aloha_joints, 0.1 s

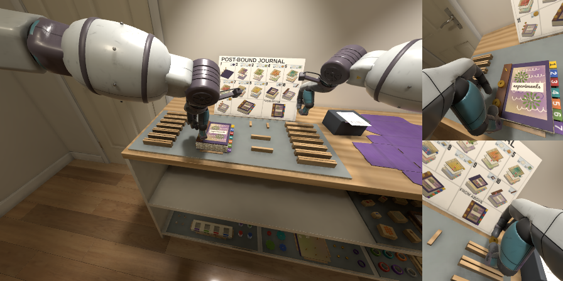R joints 138 44 -101 84 -111 59 -129, 954 -256 92, 5 0 -100, 100 -4 5, 5, tips 24 39 133, 27 73 136, 9 55 79. L joints 151 40 -115 117 68 -87 112, 741 154 72, 0 0 -100, -81 -58 -1, 16, tips 24 -32 134, 26 -83 135, 9 -54 93. Torso joints 271. Base. Camera 266 15 412, 78 15 -61, 18 -98 0
[2.643, 0.699, -2.014, 2.038, 1.181, -1.516, 1.960, 0.13, 0.024, -0.032, 0.134, 0.026, -0.083, 0.135, 0.009, -0.054, 0.093, 2.408, 0.775, -1.770, 1.473, -1.943, 1.032, -2.259, 0.04, 0.024, 0.039, 0.133, 0.027, 0.073, 0.136, 0.009, 0.055, 0.079, 0.271, 0.000, 0.000, 0.000]

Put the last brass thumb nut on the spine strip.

[2.633, 0.777, -1.968, 2.060, 1.152, -1.491, 1.821, 0.13, 0.024, -0.033, 0.134, 0.026, -0.083, 0.136, 0.009, -0.054, 0.093, 2.417, 0.714, -1.778, 1.547, -2.010, 1.111, -2.071, 0.00, 0.025, 0.046, 0.130, 0.028, 0.066, 0.133, 0.009, 0.056, 0.079, 0.272, 0.000, 0.000, 0.000]
